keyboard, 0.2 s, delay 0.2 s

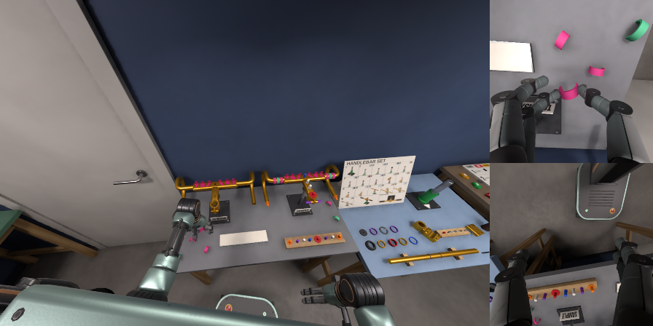R 284 749 43, -2 100 -1, -100 -2 5, 126, tips 0 -75 146, 12 74 147, -12 74 147. L -217 819 303, 1 100 -1, -99 0 -10, 34, tips 0 18 145, 12 -42 147, -12 -24 148. Base. Head 6 47. Camera 1693, 0 73 68, 100 0 0

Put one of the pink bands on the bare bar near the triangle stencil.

L> a20 r38 w25 q11 x15
